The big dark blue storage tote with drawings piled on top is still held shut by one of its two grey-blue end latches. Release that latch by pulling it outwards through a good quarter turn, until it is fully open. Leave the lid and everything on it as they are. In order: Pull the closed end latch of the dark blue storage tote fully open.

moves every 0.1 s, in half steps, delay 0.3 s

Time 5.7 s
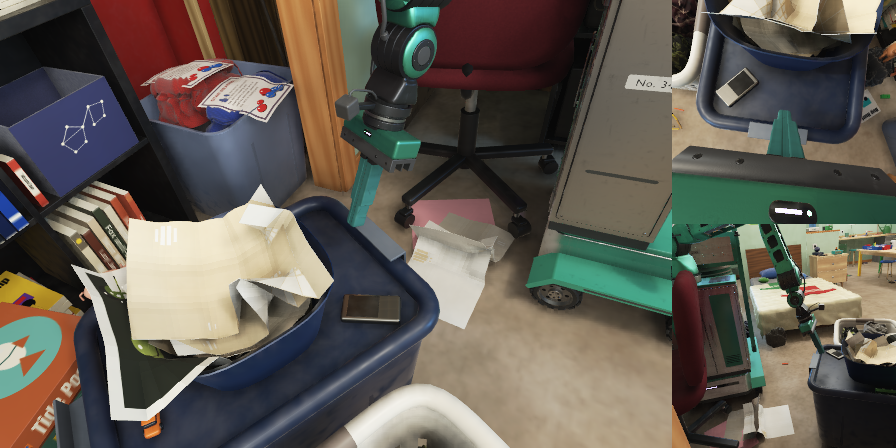C544 R490626380467592479445500584000e559467399

hold
hold
hold
hold
R504524496
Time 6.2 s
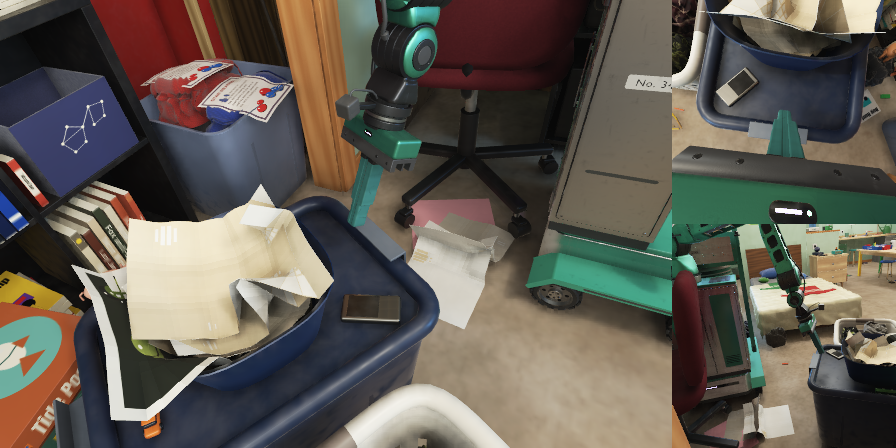C544 R491626380467592479446500584000e559467399

R503548492501502499500
R503556494
R499542496501500499500
R501528499
R503516500
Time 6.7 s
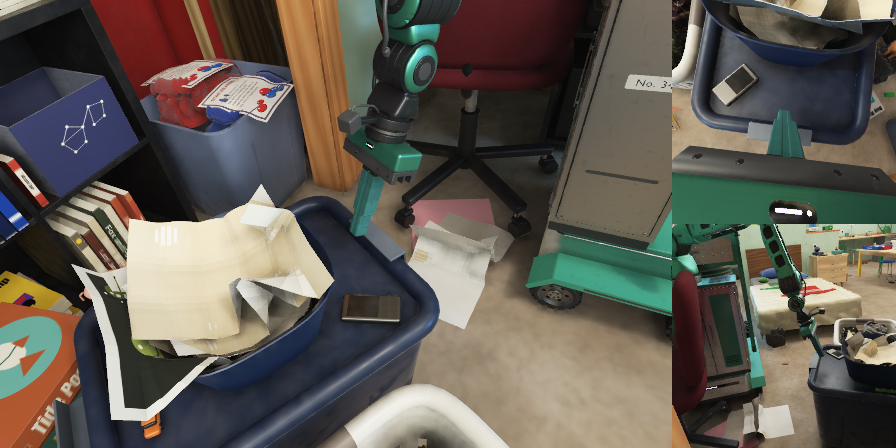C544 R491633379468592479446500584000e558472398

R507506504
R513502507
R517498509499500501500
R517494509498500504500
R522496512496500507500
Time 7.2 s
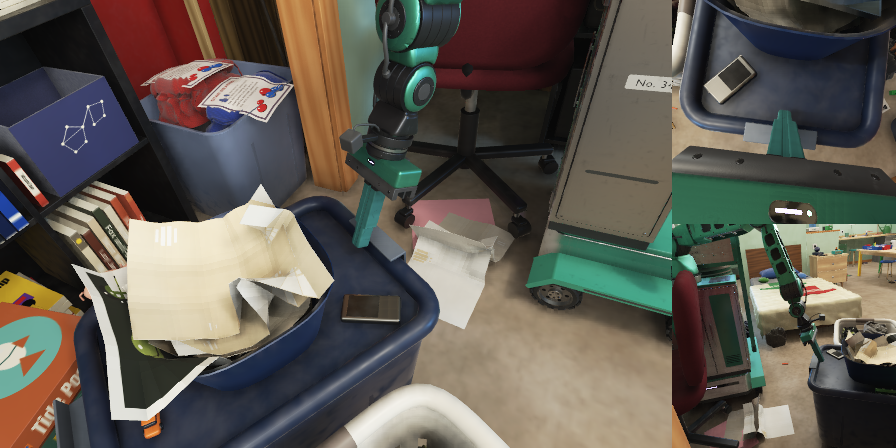C544 R491639380468593480446500584000e557478398

R526498516494500508500
R531504518491500511500e496520501
R532508519491500514500e494528500
R531510518491500517500
R531510518491500517500
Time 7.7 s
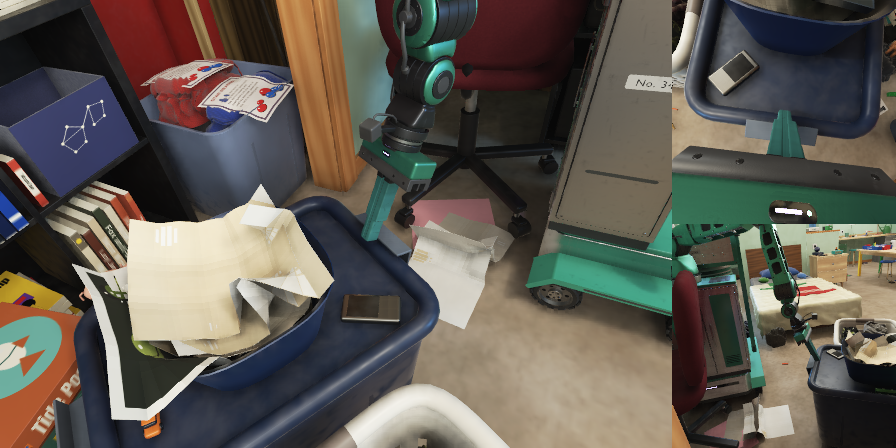C544 R496638383463590476446500584000e557476398

R531514518490500515500
R528518518490500515500
R524522513490500515500
R521524511491500514500
R515524510493500513500
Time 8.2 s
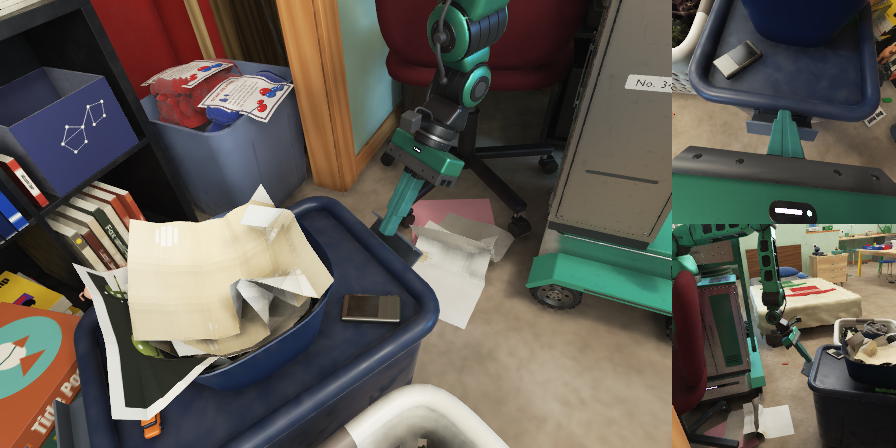C544 R504641388451581468446500584000e558481396

R513520507495500510500
R510518505496502507500
R506514500497502506500
hold
hold
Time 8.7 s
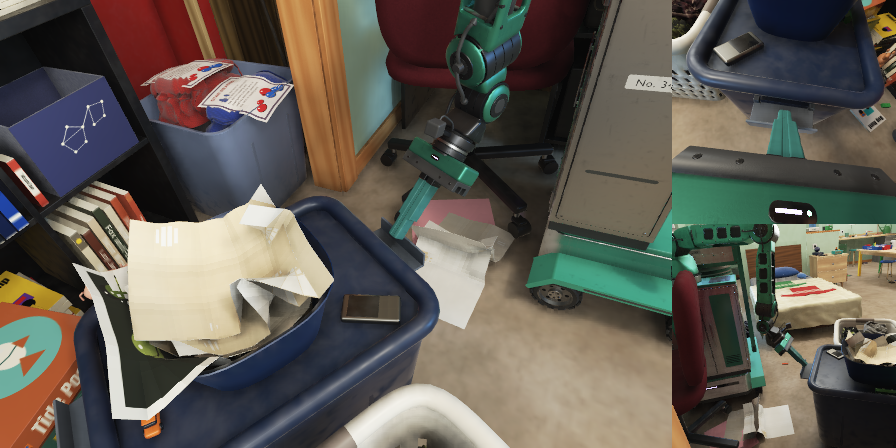C544 R508647390443573463446500584000e556493397

hold
R504478502502500496500e504486496
R506448503505500490540
R507414502510498485540
R511398506515498478540
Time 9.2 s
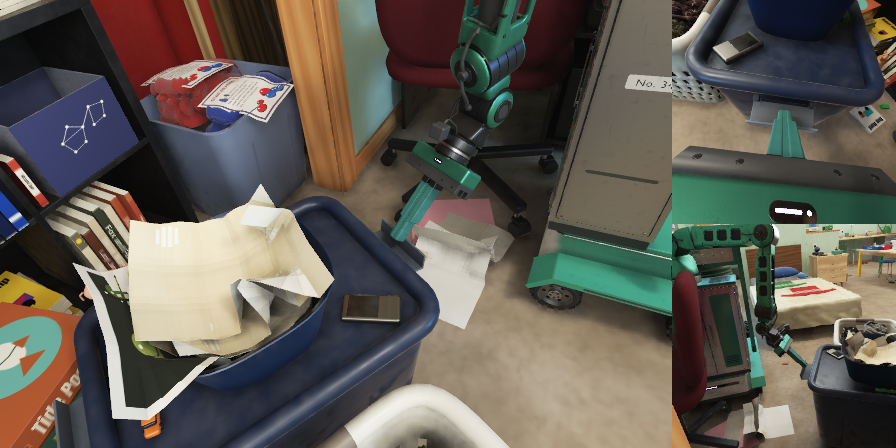C544 R508648390441572463446500584000e555496398

R515390508516500476540
R518394510515500475540e525374518
R518418508513500479540e521408519
R514438506510500485540e511438520
R507468502506500492540
